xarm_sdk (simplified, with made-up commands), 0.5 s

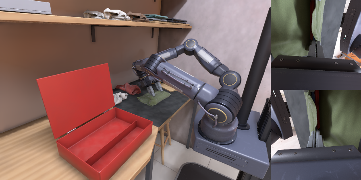R 475 -129 51, -57 9 -82, 81 -8 -57, 2. L 480 -16 51, -57 4 -82, -81 12 57, 2. Base. Camera 57 845 471, 51 -77 -38, -83 -56 2
right.set_servo_cartesian([475.2, -128.8, 50.8, -144.9, -1.7, 83.4])
right.set_gripper_position(14)
left.set_servo_cartesian([480.0, -15.7, 50.7, 145.2, -2.1, -96.6])
left.set_gripper_position(18)
base.move(0.0, 0.0, 0.0)

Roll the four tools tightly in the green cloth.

right.set_servo_cartesian([485.4, -130.3, 44.3, -145.6, -1.9, 83.4])
right.set_gripper_position(207)
left.set_servo_cartesian([490.7, -17.9, 43.1, 145.9, -2.0, -96.6])
left.set_gripper_position(189)
base.move(0.0, -0.2, 0.0)
